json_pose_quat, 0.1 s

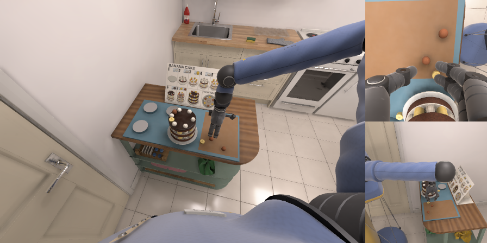R 593 -269 939, -1 -1 -100, -89 45 0, 35, tips 0 -30 177, 15 28 178, -15 28 178. Base. Head -8 51. Camera 132 -18 1637, 62 -8 -78, -14 -99 0
{"arm": {"position": [0.593, -0.269, 0.939], "rotation": [0.006, 0.525, -0.851, 0.001], "gripper": 0.035, "thumb": [0.000, -0.030, 0.177], "index": [0.015, 0.028, 0.178], "middle": [-0.015, 0.028, 0.178]}, "base": [0.000, 0.000, 0.000], "head": [-0.138, 0.891]}

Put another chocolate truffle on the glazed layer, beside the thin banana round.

{"arm": {"position": [0.594, -0.269, 0.906], "rotation": [0.003, 0.525, -0.851, 0.003], "gripper": 0.036, "middle": [-0.015, 0.029, 0.178]}}
